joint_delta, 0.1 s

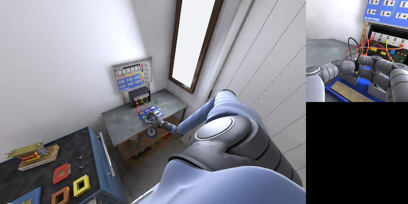R joints 33 69 -100 102 61 -6 142, 679 -459 849, 97 23 -7, 24 -96 17, 5, tips 0 -16 158, 15 12 159, -15 12 160. Torso joints 819. Base. Head -41 41. Camera 117 -64 1642, 56 -49 -66, -66 -75 0

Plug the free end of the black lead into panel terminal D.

R503506500507482491508497t500501499i500498500m500498499 B500500500
